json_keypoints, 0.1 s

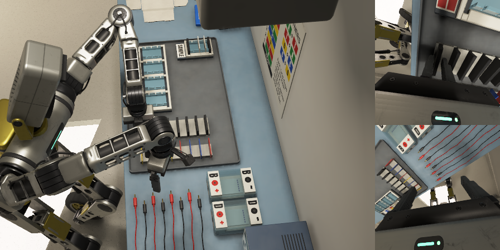R 490 -44 332, 0 0 -100, 0 -100 0, 110. L 288 251 36, 0 0 -100, 92 39 0, 20. Base. Camera 748 -671 1559, -16 54 -83, 96 29 0
{"right": {"points": [489.6, -44.5, 452.3, 489.6, 20.6, 332.3, 489.7, -109.4, 332.2]}, "left": {"points": [287.8, 251.4, 156.0, 306.3, 259.2, 36.1, 269.8, 243.7, 36.0]}, "base": [0.0, 0.0, 0.000]}

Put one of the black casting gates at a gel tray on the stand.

{"left": {"points": [287.7, 251.4, 156.3, 300.3, 256.6, 36.4, 275.7, 246.2, 36.3]}, "base": [-0.1, 0.0, 0.000]}
